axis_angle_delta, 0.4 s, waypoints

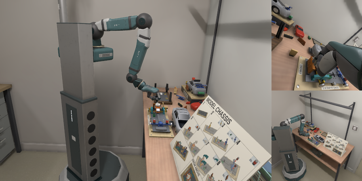R 243 -403 74, 19 -28 -94, 26 -91 32, 0, tips 21 44 80, 18 48 125, 6 43 74. Base. Camera -727 -1041 539, 72 62 -32, 66 -75 3

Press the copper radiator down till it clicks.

position: 0.0 0.3 -1.4; rotation: -0.01 0.66 -0.75 0.2; thumb: 0.0 0.0 0.0; index: -0.1 0.0 0.0; middle: 0.0 0.0 0.0
base: 0.0 0.0 0.0
